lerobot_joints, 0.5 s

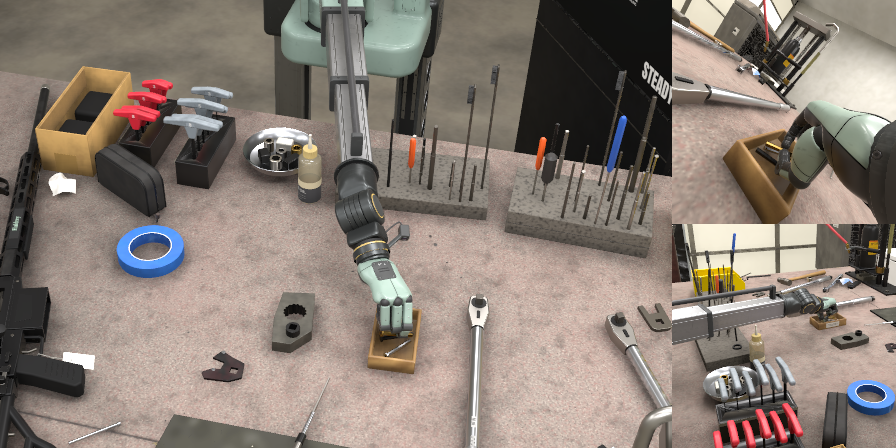R joints -16 87 233 233 29 -27 -38, 1039 347 23, 42 18 -89, 73 52 45, 0, tips 18 37 107, 19 53 108, 7 44 66, -10 42 59. Torso joints 608. Camera 2250 497 1297, -75 -16 -64, -23 97 3
{"j1.pos": -16.1, "j2.pos": 87.2, "j3.pos": 233.1, "j4.pos": 233.1, "j5.pos": 29.1, "j6.pos": -26.9, "j7.pos": -38.3, "grip.pos": 0, "thumb_x.pos": 17.6, "thumb_y.pos": 37.0, "thumb_z.pos": 106.7, "index_x.pos": 19.0, "index_y.pos": 52.8, "index_z.pos": 108.1, "middle_x.pos": 6.7, "middle_y.pos": 43.7, "middle_z.pos": 65.8, "ring_x.pos": -10.0, "ring_y.pos": 41.7, "ring_z.pos": 58.9, "t1.pos": 607.8}

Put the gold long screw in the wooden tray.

{"j1.pos": -16.2, "j2.pos": 86.8, "j3.pos": 233.5, "j4.pos": 233.5, "j5.pos": 29.4, "j6.pos": -26.6, "j7.pos": -38.7, "grip.pos": 0, "thumb_x.pos": 17.6, "thumb_y.pos": 39.4, "thumb_z.pos": 105.7, "index_x.pos": 19.9, "index_y.pos": 48.4, "index_z.pos": 105.3, "middle_x.pos": 6.7, "middle_y.pos": 43.7, "middle_z.pos": 65.9, "ring_x.pos": -10.0, "ring_y.pos": 41.7, "ring_z.pos": 59.0, "t1.pos": 607.8}
